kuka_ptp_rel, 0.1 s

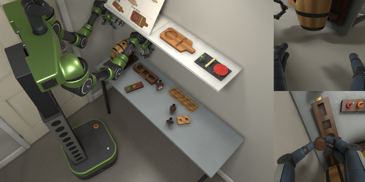R joints -32 44 52 -30 -62 -142, 704 93 203, 6 -9 -99, -100 3 -6, 19, tips 0 -18 144, 12 19 145, -12 17 145. L joints 35 30 78 11 -94 -96, 645 464 240, 51 -58 -63, -14 67 -73, 126, tips 0 79 143, 12 -78 144, -12 -78 145. Torso joints 777. Base. Camera -3 -942 1617, 28 47 -84, 86 -51 0

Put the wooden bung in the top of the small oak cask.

R: PTP_REL {A1 -2.01, A2 0.32, A3 0.36, A4 0.15, A5 -0.18, A6 0.13}
R: GRIP(3.6)
